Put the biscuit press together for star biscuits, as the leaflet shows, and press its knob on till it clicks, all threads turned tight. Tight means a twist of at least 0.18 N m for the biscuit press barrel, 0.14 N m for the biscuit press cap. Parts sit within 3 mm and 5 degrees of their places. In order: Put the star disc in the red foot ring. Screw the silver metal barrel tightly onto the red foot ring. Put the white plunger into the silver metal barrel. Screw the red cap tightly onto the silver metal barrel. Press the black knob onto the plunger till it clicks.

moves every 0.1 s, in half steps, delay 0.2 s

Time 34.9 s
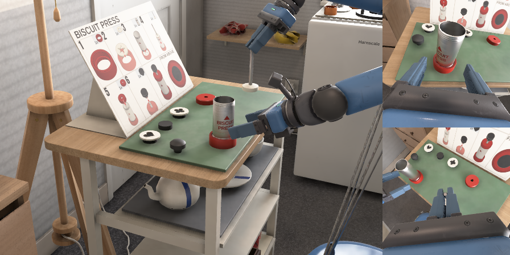C525 R531593582438573472457499590009e646562605 L523627531424545546552500586082e635558496

R468456410498474500500
R469460408500474502500
R471464409500476502500
R469468408498476500500
R467474408498474500500
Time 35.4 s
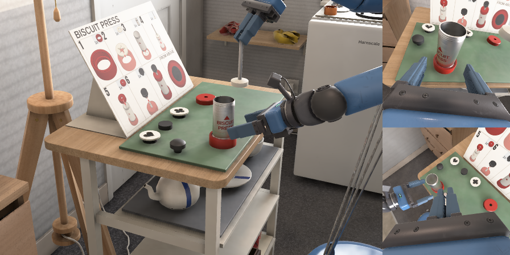C525 R521581555448573456435499576009e626563603 L522627531424545546552500586082e635558496

R464480411500476500500
R466490428500480500500
R471498448500484500500
R484502473
hold
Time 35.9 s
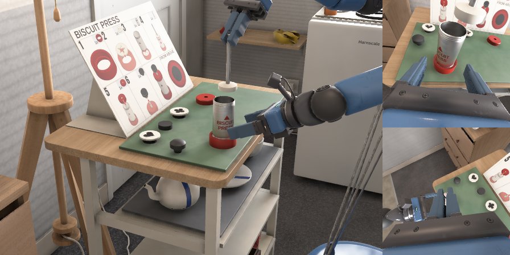C525 R513578536457574448422500563009e608560595 L522627531424545546552500586082e635558496

hold
hold
hold
hold
R500508498 L483512510
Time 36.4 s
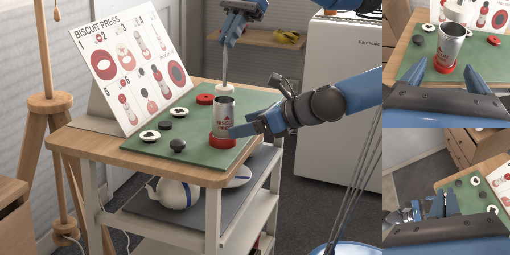C525 R512578535457573447422500563009e608560595 L522627531424545546552500586082e635558496

R500518498 L466526521
R500520500 L461530524
R500518502 L466528521
R501518502 L476522515
R502514500 L486518507498498500475
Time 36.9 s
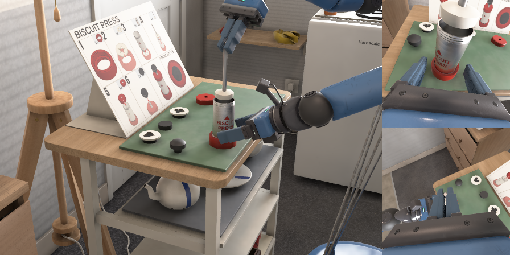C525 R512582535457573447422500563009e609560595 L515633535424545546552500586082e624561496

R502510499 L495512503
R502506500 L498504501500500500500
R500502500
R500500500
hold
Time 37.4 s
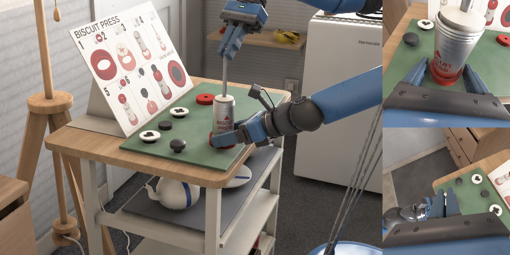C525 R512585535457573447422500563009e609561596 L513636537423545546551500586066e621562496

hold
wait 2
R500518500
R500540500
R502558500
R502568500
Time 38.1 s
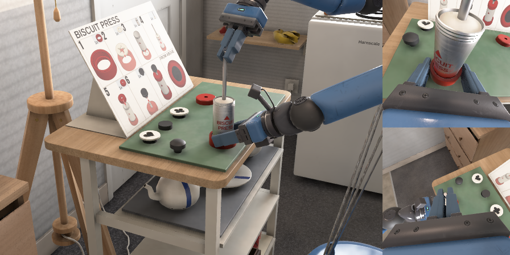C525 R512591535457573447422500563009e610561596 L512636537423545546551500586066e621562496

R500566500
R500558500
R501542502
R501526502500500500525
R502514500
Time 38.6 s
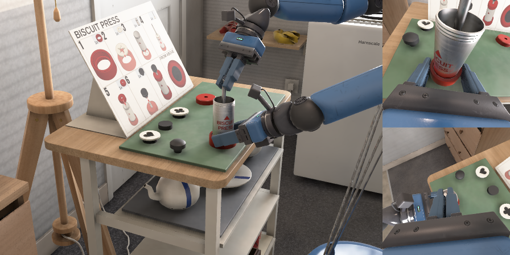C525 R512606535457573447422500563009e611561596 L512636537423545546551500586066e621562496

hold
hold
hold
R500500500
hold
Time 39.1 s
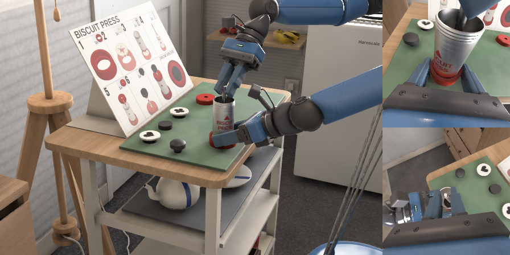C525 R512607535457573447422500563033e611561596 L513636537423545546551500586066e621562496

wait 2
R513480522502498499500
R524466547508494494540
R517484576515490487540
R501510597523484483540
R487528606527482482540
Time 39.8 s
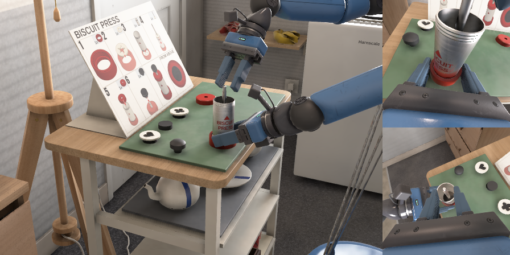C525 R515603542461577449420500560034e613562599 L513636537423545546551500586066e621562496

R479538606529482482537
R477542605531482483500
R477542605531482483500
R477540604530482485500
R477540604532482487500
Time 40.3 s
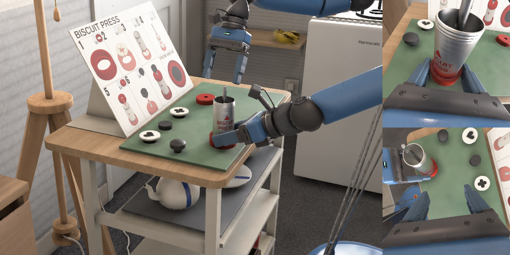C525 R511612571482593466411500546078e599558601 L513636537423545546551500586066e621562496

R479540606532482487500
R480540602531484489500
R484536585527486492500
R491528564522482495500
R496516534513448499500
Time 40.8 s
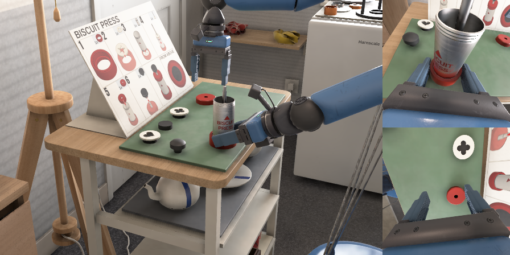C525 R505624599498600492405500531078e584551604 L513636537423545546551500586066e621562496

R500504510504410499500
R498498500502394500500
R499500498500392502500
R500500500500392500500
R500500500500390500500
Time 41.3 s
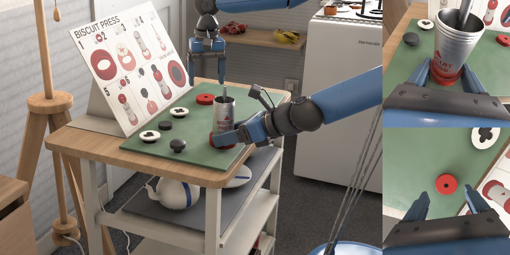C525 R504627605500600500407500462078e582550605 L513636537423545546551500586066e621562496

R500500500500390500500
R500500500500392500500
R500498500500392500500
R500498500500390500500
R500500500500390500500
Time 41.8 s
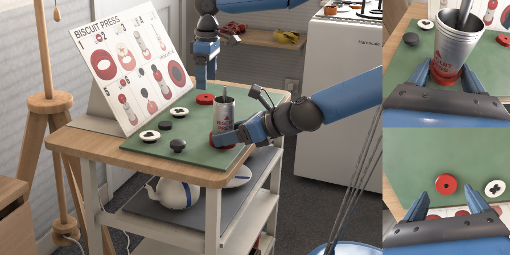C525 R504627605500600500496500400078e582550605 L513636537423545546551500586066e621562496

R500500500500392500500
R500500500500392500500
R500500500500390500500
R500500500500390500500
R500498500500390500500
